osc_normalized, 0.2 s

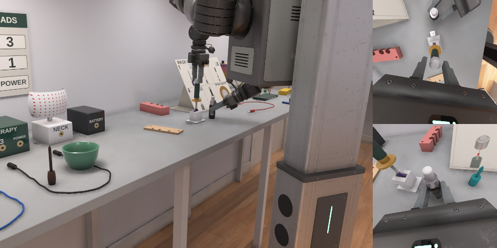R 670 -64 50, 49 70 -52, 82 -58 0, 29. L 631 44 198, 0 0 -100, -99 -12 0, 39. Base. Camera -790 690 403, 89 -38 -26, -38 -92 4

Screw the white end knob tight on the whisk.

[0.000, 0.000, 0.000, 0.000, 0.000, 0.000, 1.00, -0.002, 0.000, 0.003, 0.000, 0.000, 0.621, 0.29, 0.000, 0.000, 0.000]
